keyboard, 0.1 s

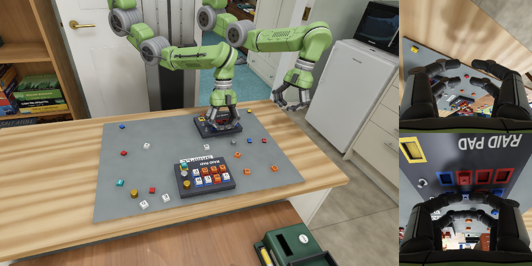R 109 509 663, 7 95 -29, 96 1 28, 9, tips 18 -12 130, 18 13 130, -18 5 129, -18 -5 129. L 342 447 718, -17 97 -17, 70 0 -72, 17, tips 18 17 131, 18 -16 130, -18 -16 130, -18 16 130. Base. Camera 546, 3 63 78, 100 -4 0

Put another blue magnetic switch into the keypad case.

R> r3 s1 x9
